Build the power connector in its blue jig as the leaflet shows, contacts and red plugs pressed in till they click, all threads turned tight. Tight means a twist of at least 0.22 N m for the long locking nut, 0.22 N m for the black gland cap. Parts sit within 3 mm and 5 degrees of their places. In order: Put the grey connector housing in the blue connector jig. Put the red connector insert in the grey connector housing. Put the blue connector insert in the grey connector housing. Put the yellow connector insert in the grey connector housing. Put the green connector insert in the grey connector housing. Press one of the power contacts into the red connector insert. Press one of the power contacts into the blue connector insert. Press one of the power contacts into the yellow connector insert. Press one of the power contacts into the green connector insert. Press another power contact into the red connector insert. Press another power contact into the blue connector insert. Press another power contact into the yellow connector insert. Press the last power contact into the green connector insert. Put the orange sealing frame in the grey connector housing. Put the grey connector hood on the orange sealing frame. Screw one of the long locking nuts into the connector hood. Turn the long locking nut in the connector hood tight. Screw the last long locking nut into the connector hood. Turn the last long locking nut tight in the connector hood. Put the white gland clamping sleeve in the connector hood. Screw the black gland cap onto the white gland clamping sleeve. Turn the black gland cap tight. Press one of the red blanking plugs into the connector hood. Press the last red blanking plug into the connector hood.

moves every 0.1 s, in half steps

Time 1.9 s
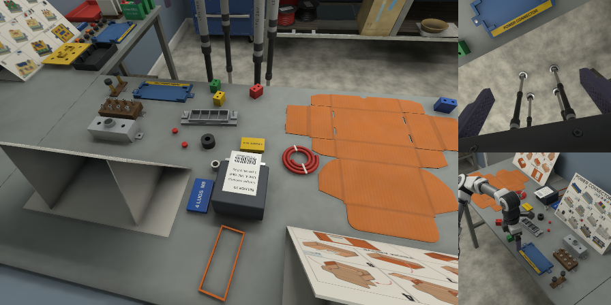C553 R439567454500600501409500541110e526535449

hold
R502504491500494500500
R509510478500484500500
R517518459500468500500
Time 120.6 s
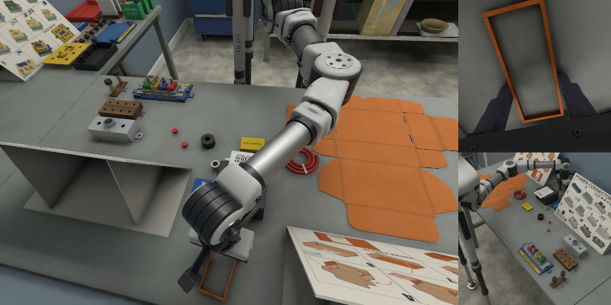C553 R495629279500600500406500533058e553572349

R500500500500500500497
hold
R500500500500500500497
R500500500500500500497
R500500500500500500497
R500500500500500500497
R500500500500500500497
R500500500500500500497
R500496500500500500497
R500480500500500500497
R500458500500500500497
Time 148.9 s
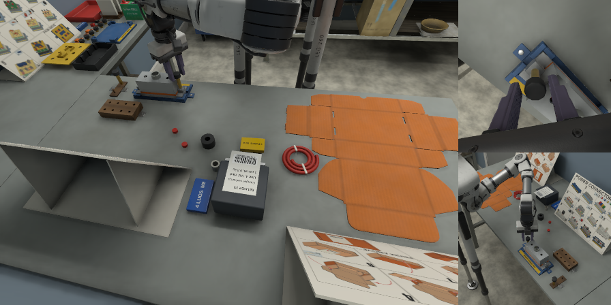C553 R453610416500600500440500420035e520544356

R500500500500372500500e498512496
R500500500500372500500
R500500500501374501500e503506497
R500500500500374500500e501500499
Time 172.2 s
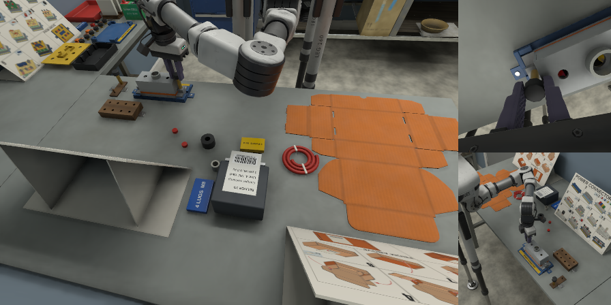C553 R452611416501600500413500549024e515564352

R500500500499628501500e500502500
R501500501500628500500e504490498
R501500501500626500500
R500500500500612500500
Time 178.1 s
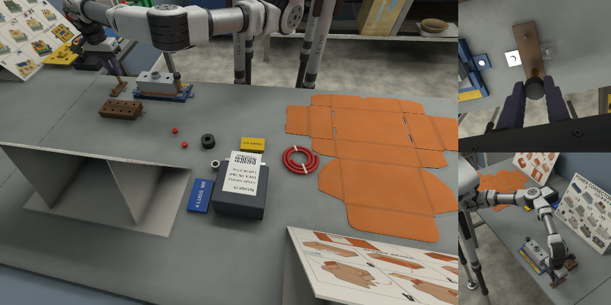C553 R388617438499600500402500520024e466558391

R500458500
R500428500500498500500
R503414500499492499500
R507412495499476499500
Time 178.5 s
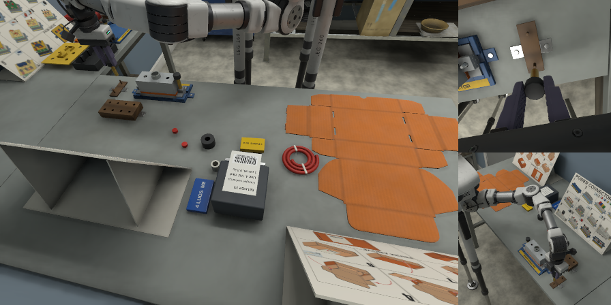C553 R388604438500600500402500518024e466552392

R512428492500458500500
R515454489500440500500
R521476489500428500500
R525492487500414500500
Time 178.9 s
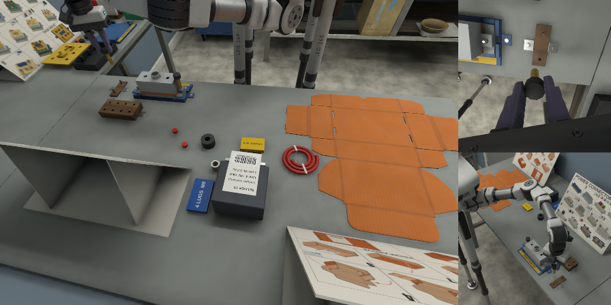C553 R391593436500600499402500479024e469546391

R528498487500404500500
R527500484500400500500
R527500484501398499500
R529500483501398499500e523494475
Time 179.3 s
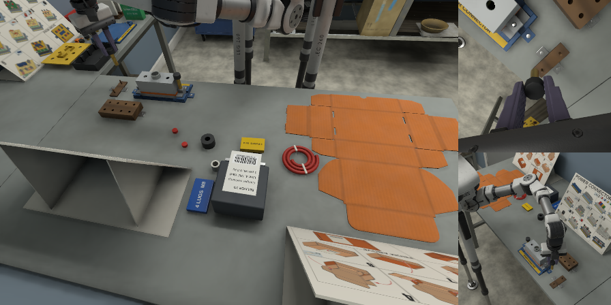C553 R397593433500600500438500422024e474541387

R529498485500396500500e521502473
R529500485500396500500
R529500485500396500500e521502473
R527500484500398500500e521500476
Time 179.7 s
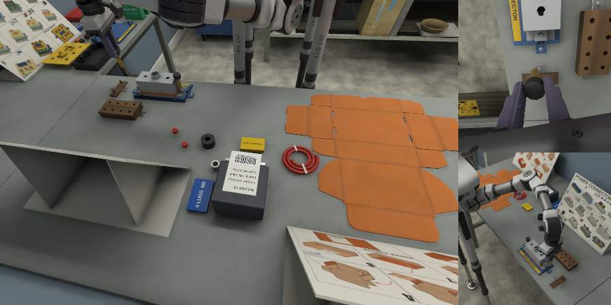C553 R403593430500600500505500400024e479541381

R527500484499398499500e520508475
R527498484499396499500e520504478
R529498485500398500500e524496479
R526500486500406500500e521502479
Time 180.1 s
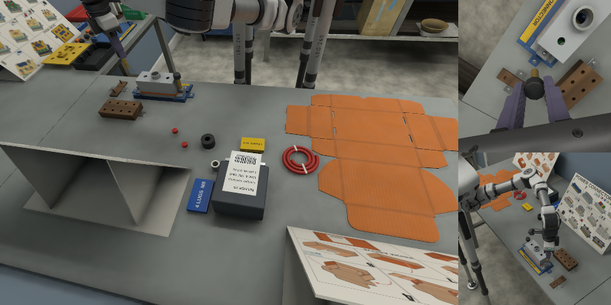C553 R408593427500600500570500428024e483541377

R523500486500414500500e517506481
R518504489500430500500e513504485
R514512493500448500500
R508530497500468500500
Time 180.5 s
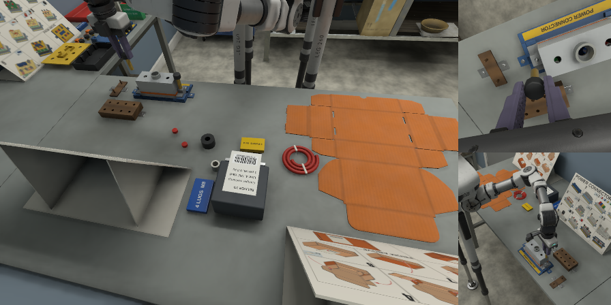C553 R412594425500600500596500471024e487542373

R505546497501484499500
R503548500501494499500
R500540500500498500500
R500524500
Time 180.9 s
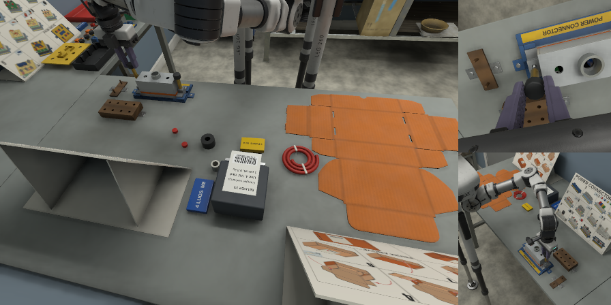C553 R413603425500600500598500479024e487545372

hold
R500500500
hold
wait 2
R499510499
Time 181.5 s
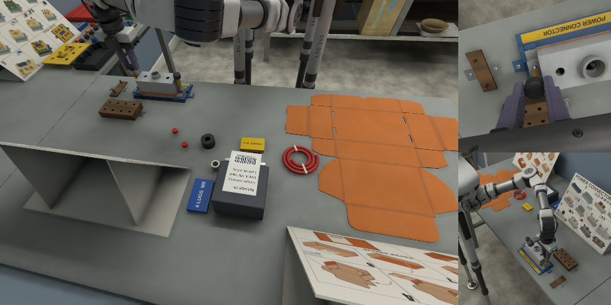C553 R413604425500600500598500479024e487545372

R499520499
R499526499
R500524500
hold
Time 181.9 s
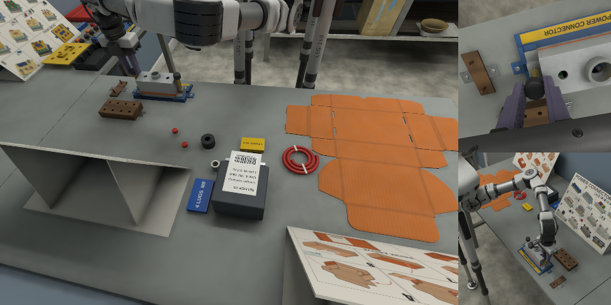C553 R413608425500600500598500479024e486547371

R500506500
R500504500
hold
R500504500500504500500
R500504500500532500500
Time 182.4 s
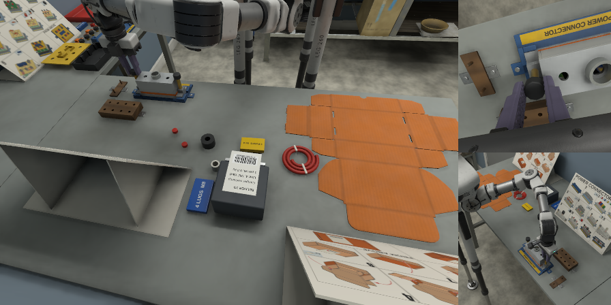C553 R413609425500600500597500478024e486548371

R500504500500564500500
R500504500500596500500
R500504500500616500500
R500504500500626500500
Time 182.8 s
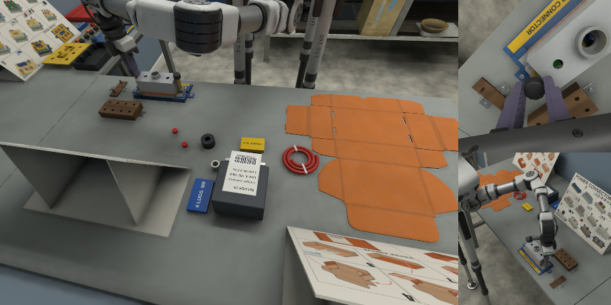C553 R413609425500600500568500427024e486551371

R500504500500628500500
R499504499501630501500
R499504499501630501500
R499504499501628501500e497530495
